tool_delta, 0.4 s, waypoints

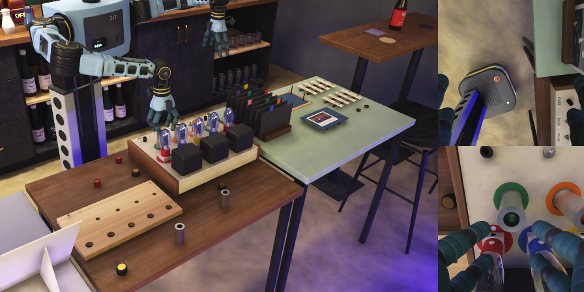R -151 789 1334, 5 100 -5, 76 0 65, 38, tips 19 -27 131, 19 27 131, -19 26 131, -19 -26 131. L 28 647 1807, 0 100 0, 54 0 -84, 112, tips 19 66 131, 19 -66 131, -19 -66 131, -19 66 131. Base. Camera 952, 4 54 84, 100 -7 0

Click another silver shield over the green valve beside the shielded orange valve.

R502500503500500500484t500506500i500493500m500494500r500505500 L500500500500500500500 B500500500
